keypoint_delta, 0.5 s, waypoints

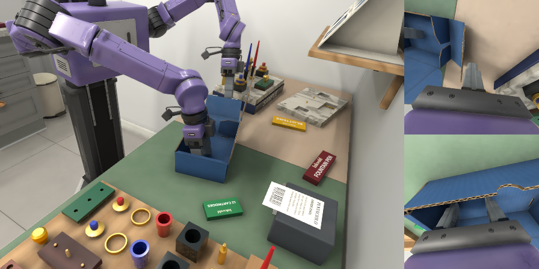R 40 448 537, 25 97 -6, 26 0 96, 60. L 123 364 789, 5 94 -33, 29 30 91, 0. Base. Camera 466, 4 57 82, 100 -8 0

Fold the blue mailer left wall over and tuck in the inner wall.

R500513499499500495501500504 L494518467496500489484478456 B500500500
